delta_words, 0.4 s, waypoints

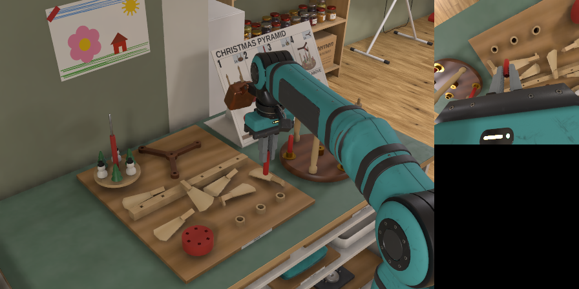R 121 697 1021, -1 100 -1, -87 -1 -50, 12. Camera 848, 0 55 84, 100 0 0

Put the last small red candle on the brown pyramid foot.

R right 98 up 59 away 133 cw 7 tipright 1 close 12
